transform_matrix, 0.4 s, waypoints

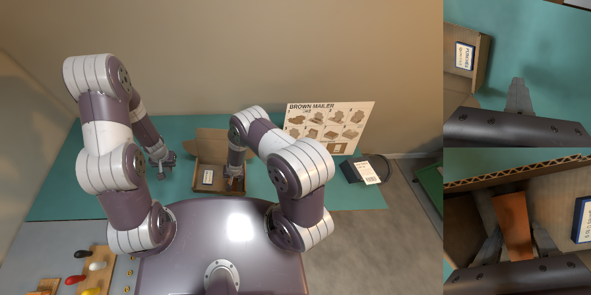R 320 -65 777, 5 0 -100, 10 100 0, 56. L 322 223 912, 0 0 -100, 0 100 0, 0. Base. Head -2 60. Camera 9 -1 1626, 50 -1 -86, -3 -100 0
right matrix: -0.994 0.099 0.053 0.320 0.099 0.995 -0.001 -0.065 -0.052 0.004 -0.999 0.777; gripper: 0.056
left matrix: -1.000 -0.004 0.000 0.322 -0.004 1.000 -0.002 0.223 0.000 -0.002 -1.000 0.912; gripper: 0.000
base: 0.000 0.000 0.000
head: -0.028 1.041

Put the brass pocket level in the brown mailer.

right matrix: -0.994 0.099 0.052 0.320 0.100 0.995 0.007 -0.075 -0.051 0.012 -0.999 0.871; gripper: 0.060
left matrix: -1.000 -0.004 -0.001 0.322 -0.004 1.000 -0.001 0.223 0.001 -0.001 -1.000 0.912
head: -0.029 1.038
